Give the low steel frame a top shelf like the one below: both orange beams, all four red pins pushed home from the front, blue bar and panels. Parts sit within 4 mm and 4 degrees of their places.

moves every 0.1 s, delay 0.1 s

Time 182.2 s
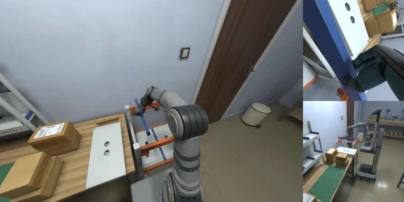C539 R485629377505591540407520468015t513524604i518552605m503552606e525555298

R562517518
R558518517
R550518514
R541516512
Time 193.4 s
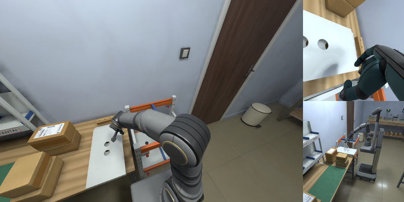C539 R448637343515598511418506556022t513515590i514563591m505537562e518551282

R470514482499522510500
R474515484498522510500
R478515486498522510500
R481515488499522511500
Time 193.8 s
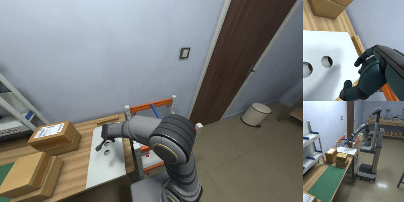C539 R437642337507600507434499575022t513515590i514563591m505537562e512553283

R483516490499522512500
R486517491498521512500
R488518492498520511500
R492518494498517509500
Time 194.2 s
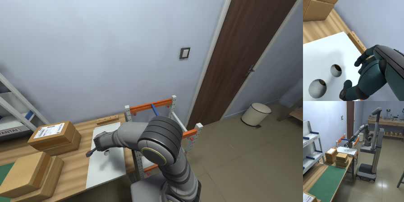C539 R431648333495600505455493589022t513515590i514563591m505537562e506555284

R494518496499513507500
R498513499499508505500
hold
R501501501
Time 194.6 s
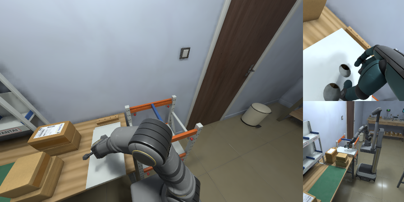C539 R429653331488599505469492595022t513515590i514563591m505537562e500557284

hold
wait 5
R502513502
R503525502
R503533502
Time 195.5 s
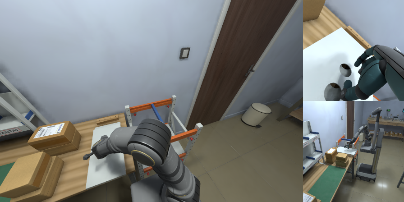C539 R429655332487599505470492595022t513515590i514563591m505537562e499557284

R502530501
R502524501
R501519501
R501513500
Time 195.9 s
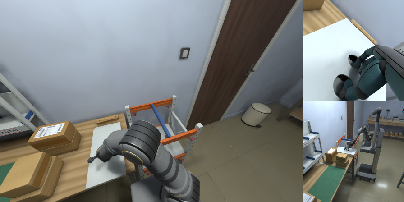C539 R429665332488599505470492595021t513516590i514563591m505537562e493561286

hold
hold
Rt501505500i501496500
hold
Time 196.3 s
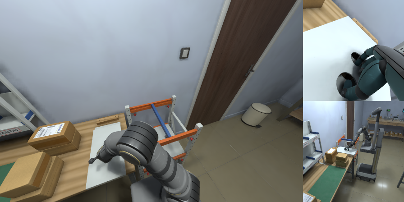C539 R429667332487599505470491595022t513516590i514563591m505537561e492563286

Ri501495501
Ri500496501
Rt500502500i500495500
Rt500502500i500495500
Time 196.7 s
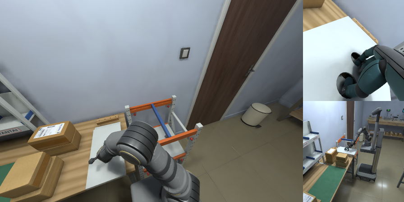C539 R429667332487599505470491595014t514520591i514557592m505537561e492563286

Rt500503500i500495500
Rt501503500i501495500
Rt501503500i501495500
Rt500503500i500495500
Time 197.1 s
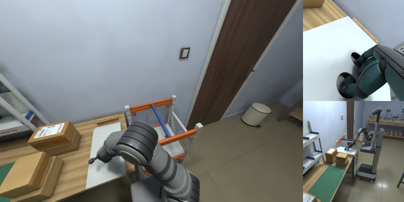C539 R429667332487599505470491595008t515524591i515551592m505537561e492563286

Rt500503500i501495500
Rt500503500i501495500
Rt500503500i501494499
Rt500504500
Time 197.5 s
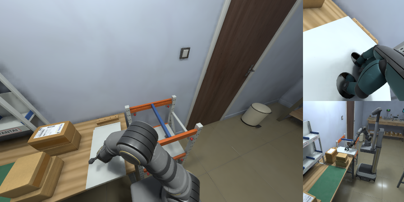C539 R429667332487599505470491595002t515527591i516546592m505537561e492563286

Rt500504500
Rt500505499
Rt500505499
Rt500505499
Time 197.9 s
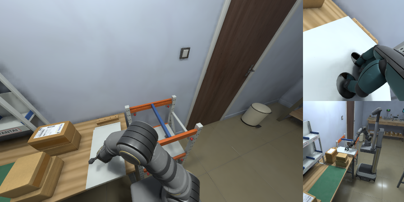C539 R429667332487599505470491595000t515531591i516544592m505537561e492563286

Rt500505499
Rt500501499i500499499
Rt501508495i502491494m500499500
Rt503516489i504484488m500500498
Rt504521484i505480483
Rm500500497
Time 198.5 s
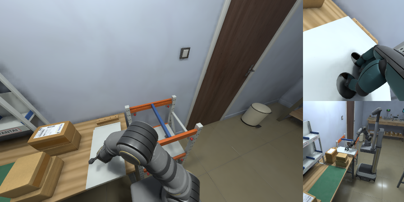C539 R429667332488599506470491595000t515534590i516542591m505537560e492563286

R501496500t504521484
R501486500m500500497
R501477500
R501470501m500500497
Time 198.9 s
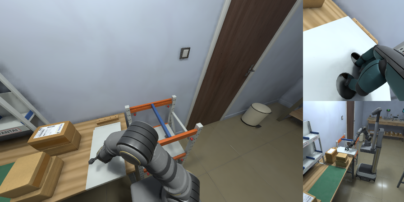C539 R430667332488599505470491595000t515534590i516541591m505538558e492562286

R501472500t504521484
R501481500t503520485i504483485m500500498
Rt503519486i504484486m500500498
Rt503519487m500500498
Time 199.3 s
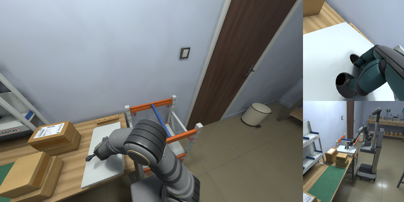C539 R429658332488599505470491595000t515534591i516541591m505538556e498559285

hold
hold
R503492503t503518487i504485487
R505484506t503517488i504485488m500499500
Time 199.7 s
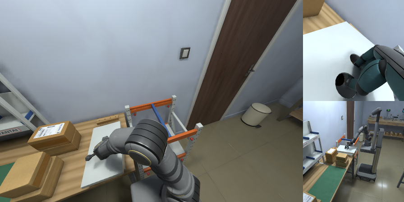C539 R430658332488599505470492595000t515535591i516542592m505538554e498558284

R509473513
R513465518
R519458526
R524454532
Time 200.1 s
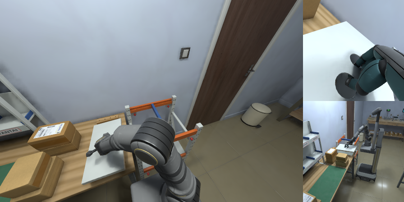C539 R432651335488599505470492595000t515534591i516542592m505537554e503556284

R530454538
R535456542
R540461545
R543465546
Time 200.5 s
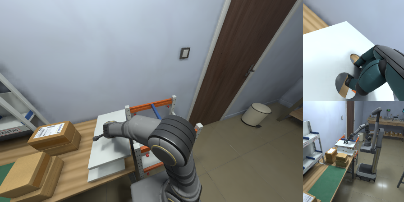C539 R441636347487599505470492595000t515534591i516542592m505537554e513552282

R546470546
R549475545
R552479544
R555483543501499501500
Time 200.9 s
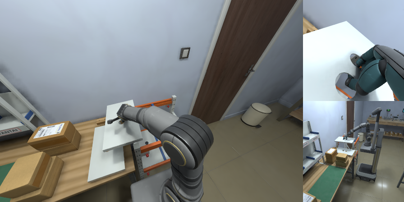C539 R456626362487599504470492595000t515534591i516542592m505537554e519551281

R558487541
R559490539501499502500
R561495537501499502500
R562499535501498502500
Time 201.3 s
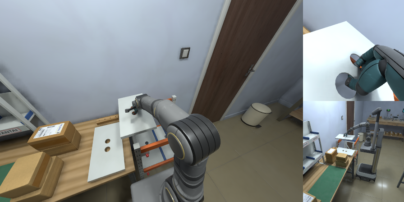C539 R475622376486599505470491595000t515534591i516542592m505537554e522551283

R563504531501498502500
R564507528501498502500
R565511525501498502500
R565514523
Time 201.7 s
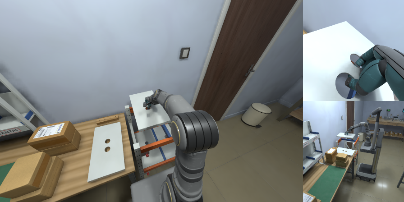C539 R496623387483598506468489594000t515534591i516542592m505537554e525552288

R565519519501499501500
R564522516
R563525512500500501500
R560525509
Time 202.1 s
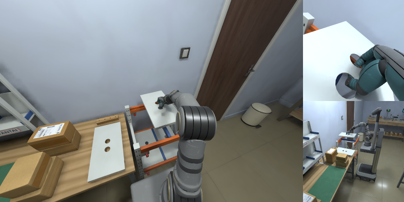C539 R518629394482598506467488594000t515534591i516542592m505537554e530555296

R552524506
R542521503
R530516501
R520511500
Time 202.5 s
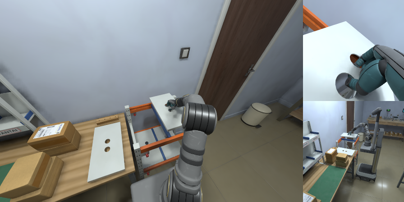C539 R536638396481598506467488594000t515534591i516542592m505537554e536559304

R511505500
hold
hold
hold
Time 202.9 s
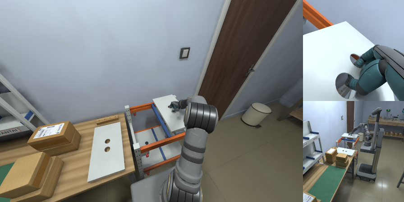C539 R542642397481598506467488594000t515534591i516542592m505537554e539561306

hold
hold
R499498499
R499498499500499500500
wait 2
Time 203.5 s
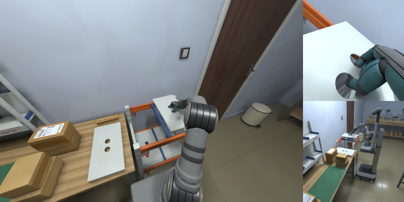C539 R541642396481598506467488594000t515534591i516542592m505537554e538561306

hold
R500502500500500501500
R500505500
R500510499499500502500
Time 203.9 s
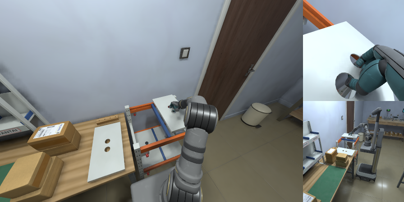C539 R541642396481598506466488593000t515534591i516542592m505537554e539561306

R500511499499500502500
R500512499499500502500
R501511500499500502500
R503509501
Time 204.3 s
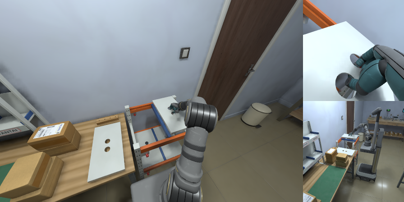C539 R541646396479598505467488593000t515534591i516542592m505537554e540563308

R506506502
R508503503
R508502503
R506506502499500500500
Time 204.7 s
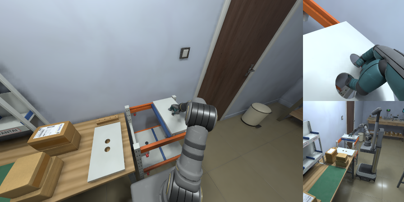C539 R543649397478597505467488594000t515534591i516542592m505537554e541564310

R503509501
R500509502
R499506504
R499506503i504486488
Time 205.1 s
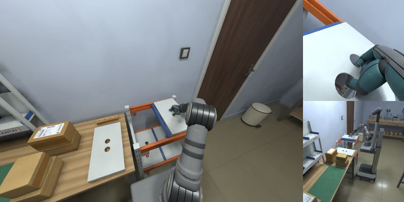C539 R544652397478597504467489594000t515534591i516542592m505537554e543566312

R499508501
R499510499501500500500
R500508498503500500500i504485488
R500505498503500501500
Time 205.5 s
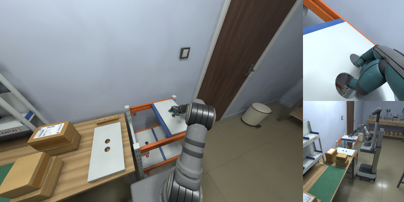C539 R544656398478597504467488594000t515534591i516542592m505537554e543568313

R500502498
R500501499501500501500
Ri504486488
hold
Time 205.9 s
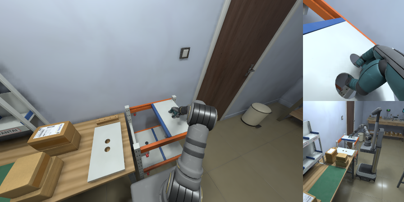C539 R544657398477597507467485593000t515534591i516542592m505537554e545568313

hold
R500501500
Rt502509494i502494493m500500502
Rt500493499i499511499
Rt499483499i498520500m500500505
Rt499479501i497522500
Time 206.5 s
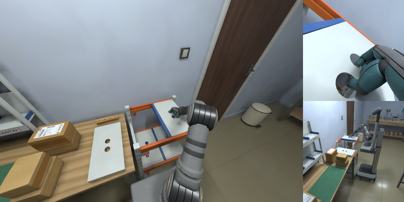C539 R544657398477597508467485593000t515535590i516544591m505537555e545568313

Rt499481501i498520499m500500504
Rt499490500i499509499m500500504
Ri500502500m500500505
Ri500498501m500500505
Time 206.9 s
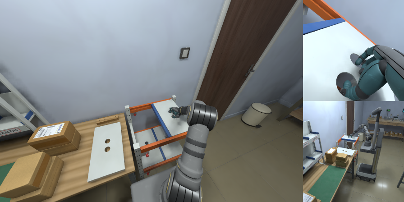C539 R544657398477597508467485593026t514513591i513568591m505537559e545568313

R500501500m499501506
Rt500499500m499501506
hold
hold
hold
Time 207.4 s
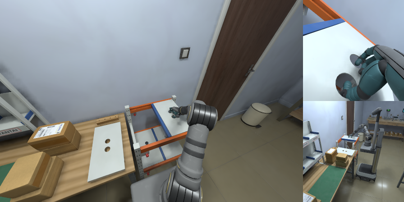C539 R544657398477597508467485593025t513514590i513566592m505536563e545568313

R500496498t500501500i500499500m500501501
R500489496t500504499i501494498m500501499
R499478495499501499500t500512497i502486495m501500497
R495467494497502498500t502519495i504480492
R483461489495503495500t501515496i502486495m500500497
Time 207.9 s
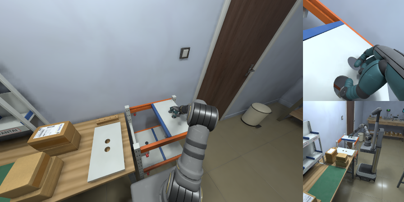C539 R543653397477597507467485593013t513521589i515557589m505537561e544566311

R469459482492504493500t500491502i498510504m500500502
R457462476492505492500i497515506m500500502
R449467472492505493500
R446473470494504495500m500500501
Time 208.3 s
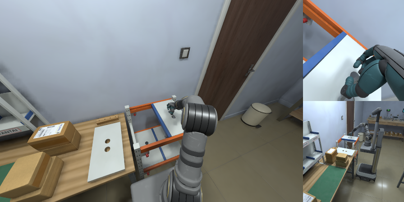C539 R533639390485599500471496596017t514519590i514560591m505536562e535558302

R444478469495503496500
R443483468496502497500
R441487468496502497500
R440490469496502497500
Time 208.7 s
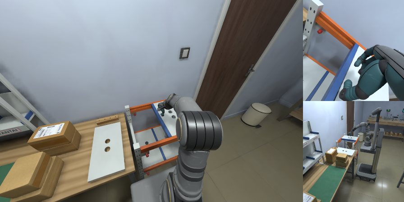C539 R514632380490599495474502597021t514515590i514562591m505536562e527552288

R440493469
R440497470498501498500
R440501470498501499500
R439504470499501499500
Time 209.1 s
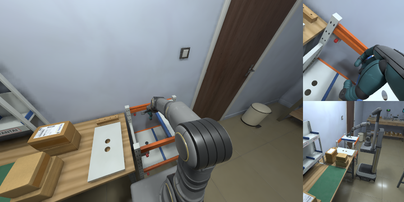C539 R494630369493599492476506597021t514515590i514562591m505536562e525550280

R439507471
R440510471
R440513472
R441517473501500500500
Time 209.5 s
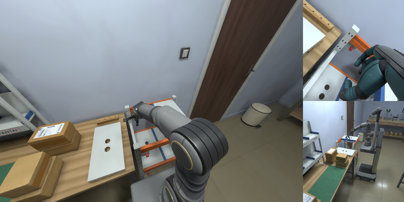C539 R473633359494599492477507597021t514515590i514562591m505536562e523550278

R441520474502500501500
R442523475
R443526475502499502500
R444530476503499502500
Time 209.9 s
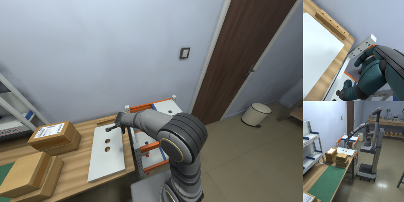C539 R453640350494600494476505597021t514515590i514562591m505536562e517552283

R446533477504498503500
R450537480506498504500
R455538482506497504500
R465536486507497504500
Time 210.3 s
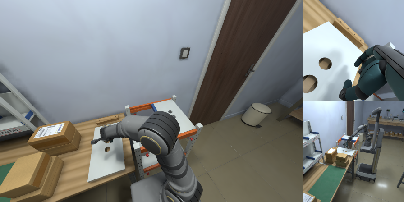C539 R434651343492600499474499597021t514515590i514562591m505536562e505556290

R476530490506497504500
R488519495505498503500
hold
R499502500501500501500
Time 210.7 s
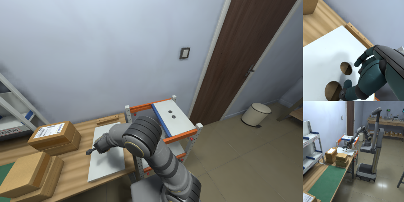C539 R426661339488599505471492595021t514515590i514562591m505536562e494562290

hold
R501499501
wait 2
R502499501
R502499502
hold
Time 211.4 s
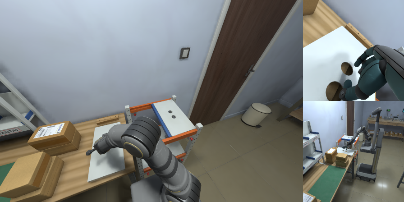C539 R426661340488599505471491595021t514515590i514562591m505536562e494563290

hold
hold
R502511500
R502521500
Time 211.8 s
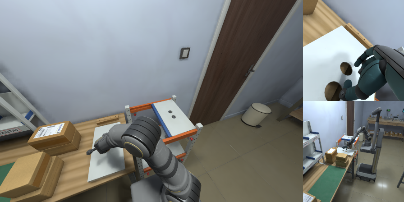C539 R426661340488599505471491595021t514515590i514562591m505536562e494562290

R502527500
R501524501
R501520501
R501517501
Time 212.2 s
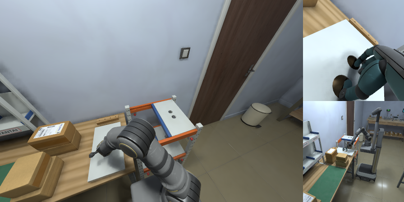C539 R426669340488599505471491595021t514516590i514562591m505536562e490566291

R501512499
hold
hold
Rt500502500i500498500
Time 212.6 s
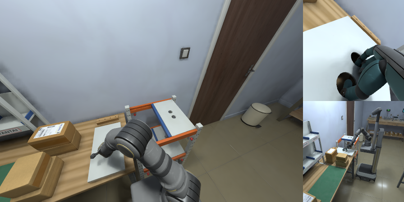C539 R426672340488599506471491595021t514516590i514562591m505537561e488568292

Rt500504500i500496500
Ri500496500
Rt500504500i500496500
Ri500496500
Rt500502500i500496500
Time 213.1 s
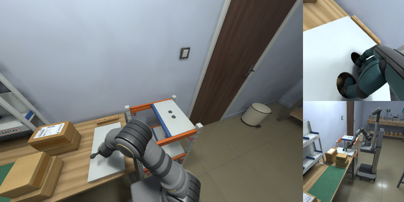C539 R426672340488599506471491595015t514520590i514558591m505537561e488568292

Rt501502500i501496500
Rt501503500i501496500
Rt501503500i501496500
Rt500503500i500496500
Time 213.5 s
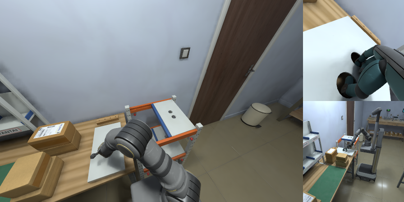C539 R426672340488599506471491595009t515523590i515553591m505537561e488568292

Rt500503500i500496500
Rt500503500i500495500
Rt500503500
Rt500503500i501495500
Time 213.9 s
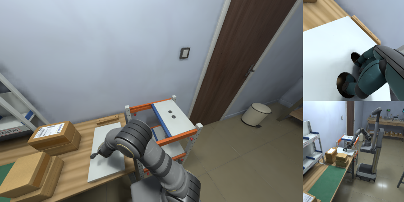C539 R426672340488599506471491595004t515526590i515549592m505537561e488568292

Rt500503500i501495500
Rt500504500i501495499
Rt500504500
Rt500504500i500497499
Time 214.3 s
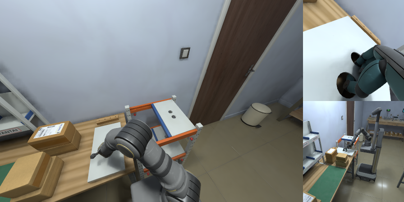C539 R426672340488599506471491595000t515529591i516545592m505537561e488568292

Rt500505499
Rt500505499
Rt500505499
Rt501504497i501495497
Rt502512492i503487491m500500499
